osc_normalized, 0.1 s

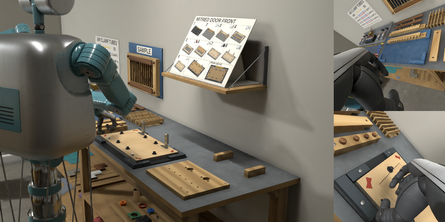R 465 51 30, 1 1 -100, 94 -33 0, 15, tips 17 26 107, 18 68 108, 6 43 74. L 382 382 316, 0 0 -100, -94 -35 0, 21, tips 16 -22 106, 17 -72 108, 7 -44 74. Base. Camera -1090 -1182 656, 84 49 -25, 50 -87 0

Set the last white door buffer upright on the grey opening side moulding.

[0.001, -0.004, 0.046, 0.083, -0.033, -0.014, 0.71, 0.000, 0.000, 0.000, 0.000, 0.000, 0.000, 0.000, 0.000, 0.000, 0.000, 0.000, 0.000, 0.000, 0.000, 0.000, 0.57, 0.000, 0.000, 0.000, 0.000, 0.000, 0.000, 0.000, 0.000, 0.000, 0.000, 0.000, 0.000]
